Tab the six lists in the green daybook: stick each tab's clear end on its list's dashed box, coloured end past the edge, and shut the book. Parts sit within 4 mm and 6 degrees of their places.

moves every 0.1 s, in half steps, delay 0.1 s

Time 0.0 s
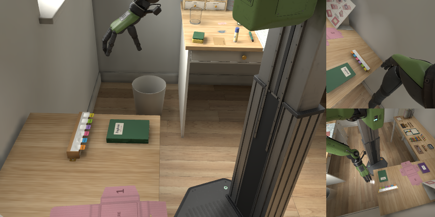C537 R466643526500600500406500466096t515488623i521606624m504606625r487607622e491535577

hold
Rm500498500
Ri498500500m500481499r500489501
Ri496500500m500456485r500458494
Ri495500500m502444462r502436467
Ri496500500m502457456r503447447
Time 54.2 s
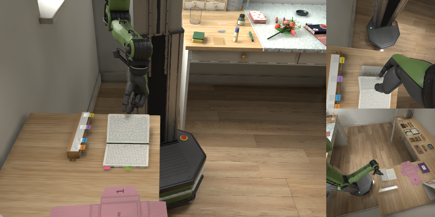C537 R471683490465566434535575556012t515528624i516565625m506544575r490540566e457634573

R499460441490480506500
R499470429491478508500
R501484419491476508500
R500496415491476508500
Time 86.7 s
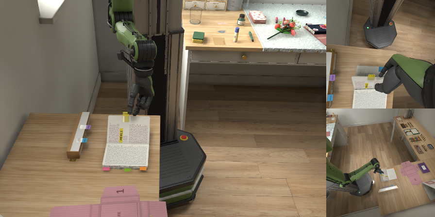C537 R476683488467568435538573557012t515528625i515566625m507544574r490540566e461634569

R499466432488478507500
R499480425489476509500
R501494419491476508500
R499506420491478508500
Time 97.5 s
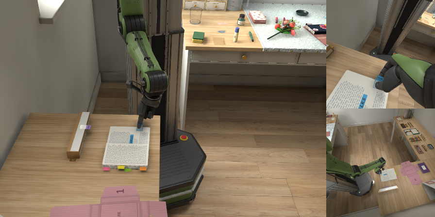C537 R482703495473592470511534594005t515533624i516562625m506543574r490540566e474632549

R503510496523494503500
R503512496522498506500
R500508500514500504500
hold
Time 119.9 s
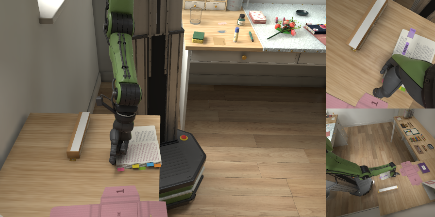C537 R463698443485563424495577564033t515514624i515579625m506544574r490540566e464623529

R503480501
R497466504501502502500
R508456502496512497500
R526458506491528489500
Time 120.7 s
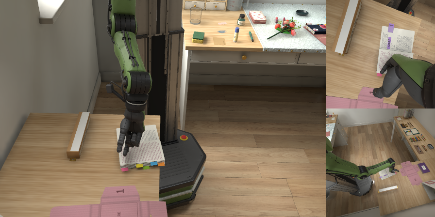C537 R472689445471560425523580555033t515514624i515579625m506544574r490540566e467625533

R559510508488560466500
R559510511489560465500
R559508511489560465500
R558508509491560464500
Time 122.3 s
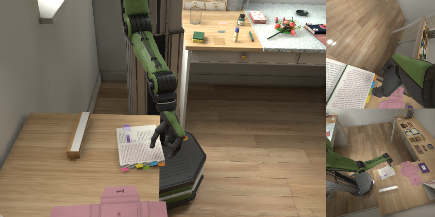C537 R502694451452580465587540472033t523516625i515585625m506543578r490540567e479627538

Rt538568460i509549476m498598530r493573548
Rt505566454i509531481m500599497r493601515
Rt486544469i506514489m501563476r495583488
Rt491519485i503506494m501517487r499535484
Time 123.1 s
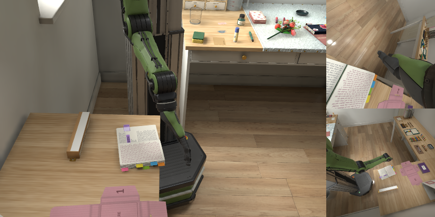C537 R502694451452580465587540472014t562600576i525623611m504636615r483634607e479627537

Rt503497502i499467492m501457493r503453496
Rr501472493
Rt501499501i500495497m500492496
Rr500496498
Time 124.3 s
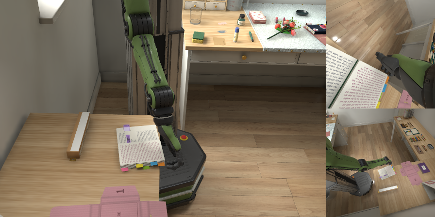C537 R498708451450577461587545479000t565595580i523581605m505584611r487579606e481624532

R476498498498506501500
R481494499
R489488497501504502500
R495484498505504502500
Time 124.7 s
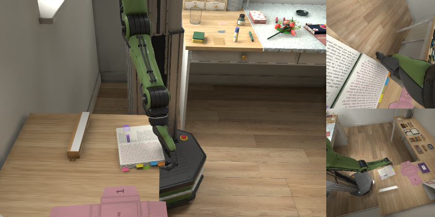C537 R494708450448577462586546476000t565595580i523581605m505584611r487579606e478624532

R498478497509510500500
R500470500519528496500
R502466503527546492500
R503468505528560489500i499499500
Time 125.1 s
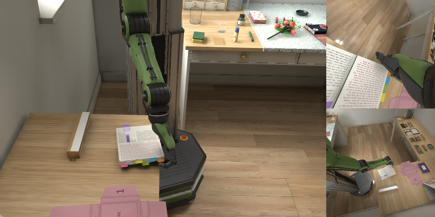C537 R493703451446581477583547469000t565595580i523581605m505584611r487579606e478623530

R504474511526566490500
R504476516522568490500
R505478518517570490500
R507480517513572490500
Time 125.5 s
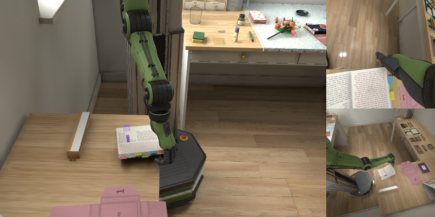C537 R494698455451586516566549443000t565595580i523580605m505584611r487579606e480619523

R509482516509572491500
R512484516504572491500
R512486516501572490500i501499500
R513484511499572489500
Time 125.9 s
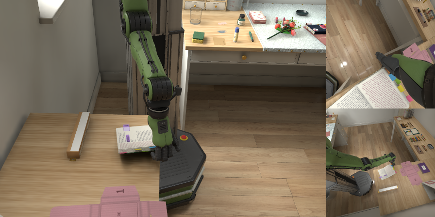C537 R497695459472587541534549420000t565595580i523580605m505584611r487579606e479619524

R512480505496570489500
R507474505494562490500
R502470508492552491500i500501500
R498470517492532493500r500499500
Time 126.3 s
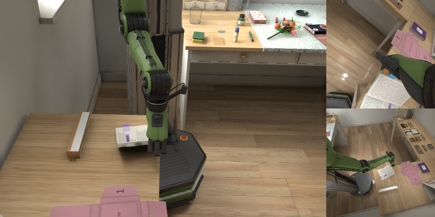C537 R500690461500589545497545411000t565595580i523580605m505584611r487579606e477622528

R493472525491512496500
R491476528493502499500
R492480530495500498500r500499499
R493484532495500498500
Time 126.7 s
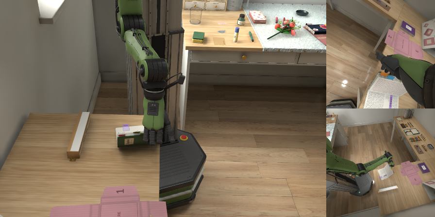C537 R499685465506592539489540409000t565595580i523581605m505584611r487578606e473627537

R491486533495500498500
R492488534492500498500
R493490536492500498500
R492494539494500497500
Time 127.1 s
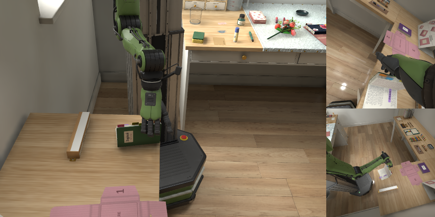C537 R497682472508594534490535407000t565595580i523581605m505584611r487578605e470631546

R492498539494500497500r500500501
R493502541494500497500
R493506545494500497500
R493512545493500495500
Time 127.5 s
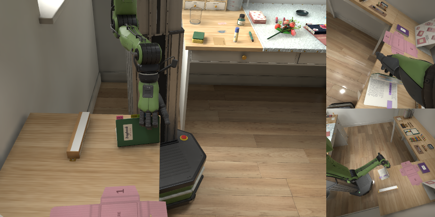C537 R495682480510595529490530405000t565595580i523581605m505584611r487578606e466633556

R494514542491498496500
R497510527
hold
hold
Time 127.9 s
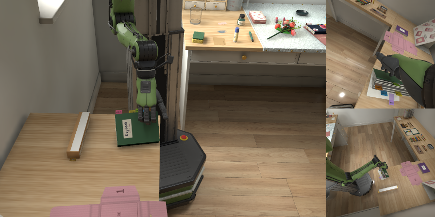C537 R494684487512596525492526404000t565595580i523581605m505584611r487578606e462634566

hold
hold
hold
R521466488501500497500
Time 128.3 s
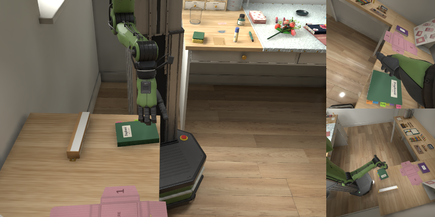C537 R494684486512596525492526404000t565595580i523581605m505584611r487578606e462634566

R544432476503500494500
R555414467503498494500
R550424470503496494500
R533450481
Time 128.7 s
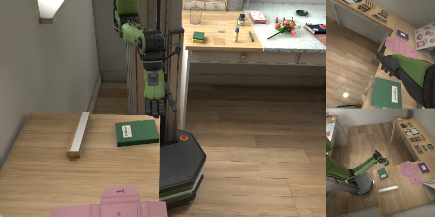C537 R502671482515595527494528404000t565595580i523581605m505584611r487578606e468634560

R512478493
R503494501
hold
hold
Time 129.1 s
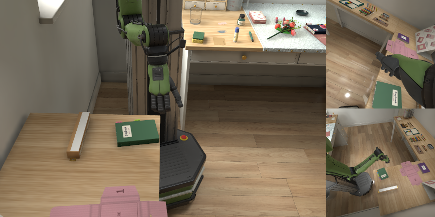C537 R505666480516595527495529404000t565595580i523581605m505584611r487578606e472633556

hold
hold
hold
hold
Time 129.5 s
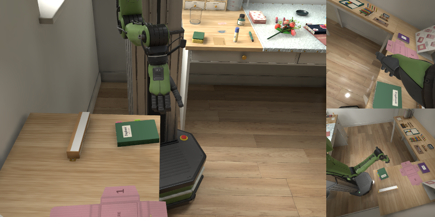C537 R506666480516595527495529404000t565595580i523581605m505584611r487578606e472633556

hold
hold
hold
hold
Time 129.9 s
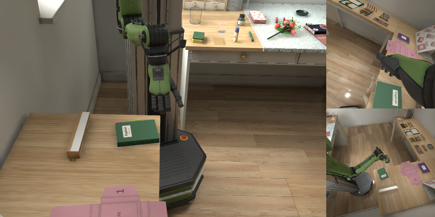C537 R506666480516595528495529404000t565595580i523581605m505584611r487578606e472633556

hold
hold
hold
hold
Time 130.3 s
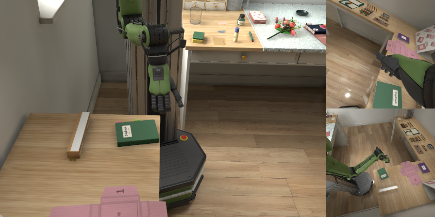C537 R506666480516595528495529404000t565595580i523581605m505584611r487578606e472633556

done
